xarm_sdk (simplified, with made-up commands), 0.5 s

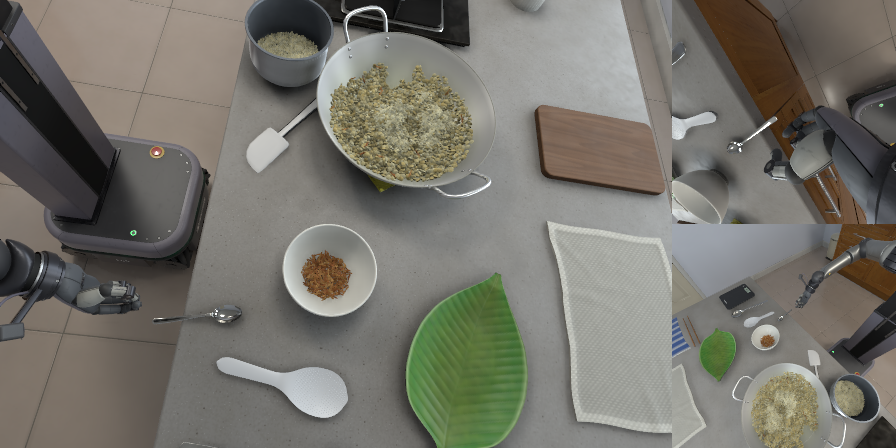R 347 -447 40, 97 13 -18, -16 -15 -98, 12, tips 15 22 91, 14 57 92, 5 37 63, -8 34 56. Camera 548 -543 682, 11 37 -92, 98 9 15
arm.set_servo_cartesian([347.3, -447.1, 39.6, -100.6, -7.0, -81.2])
arm.set_gripper_position(128)
arm.move_thumb(14.5, 22.1, 90.6)
arm.move_index(14.2, 57.1, 91.9)
arm.move_middle(5.4, 36.6, 62.6)
arm.move_ring(-8.3, 33.9, 55.6)

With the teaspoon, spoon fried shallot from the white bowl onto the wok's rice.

arm.set_servo_cartesian([347.2, -448.4, -2.9, -94.9, -0.2, -87.7])
arm.move_thumb(14.5, 22.3, 90.5)
arm.move_index(14.3, 56.6, 91.6)
arm.move_middle(5.4, 36.6, 62.7)
arm.move_ring(-8.3, 33.8, 55.1)
